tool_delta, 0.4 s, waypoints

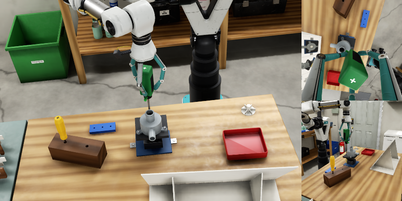R -92 968 1086, -1 100 -1, 28 1 96, 39, tips 0 -22 199, 24 16 199, -23 15 199. Camera 1198, -6 68 73, 100 8 0

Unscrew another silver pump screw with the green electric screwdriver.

R520491486500500500485t500521494i445481473m555481472
